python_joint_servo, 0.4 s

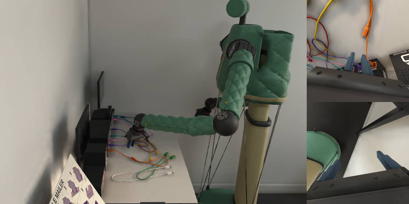R joints -48 9 -11 135 -16 -70 150, 247 -225 -5, 33 -15 -93, 68 -65 34, 110. L joints 20 61 -43 104 62 -53 -9, 689 409 77, 33 -29 -90, 64 76 -1, 21. Torso joints 870. Base. Camera 414 2043 889, 9 -95 -31, -99 -10 4
right.servo_j([-0.839, 0.164, -0.201, 2.363, -0.288, -1.230, 2.623])
right.gripper.move(0.110)
left.servo_j([0.343, 1.065, -0.744, 1.819, 1.088, -0.926, -0.157])
left.gripper.move(0.021)
torso.move(0.870)
base.move(0.000, 0.000, 0.000)

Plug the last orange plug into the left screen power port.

left.servo_j([0.334, 1.050, -0.751, 1.797, 1.074, -0.912, -0.167])
